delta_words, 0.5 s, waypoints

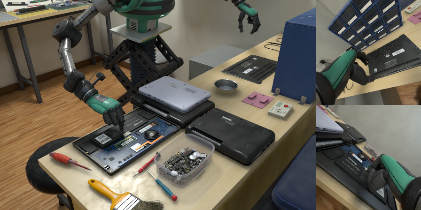R -140 558 791, 32 92 -20, 78 -38 -49, 0, tips 21 44 80, 17 48 124, 6 44 75, -10 40 66, -23 39 59. L 443 422 1427, 2 100 -1, -82 3 58, 40, tips 15 -20 124, 23 -74 125, 6 -74 125, -10 -40 66, -21 -39 60. Base. Camera 584, -1 51 86, 100 2 0

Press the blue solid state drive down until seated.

R right 1 up 18 away 2 tipaway 1 cw 1 tipleft 2t500500500i500500500m500500500r500500500l500500500 L near 2 tipaway 0 open 1t500501500i500500500m500500500r500500500l500500500 B500500500
